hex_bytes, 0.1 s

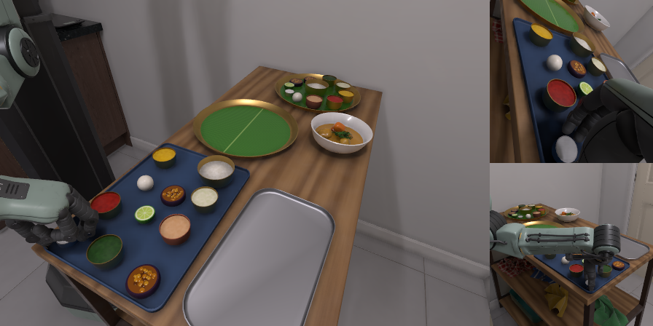R -320 427 280, 0 100 0, 93 0 36, 40, tips 19 27 149, 30 85 150, 8 85 150, -13 48 80. Base. Camera 456, 2 65 76, 100 -4 0

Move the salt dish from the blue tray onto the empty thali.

805804805800800800A7F800800800800800800800800800800800800800800800
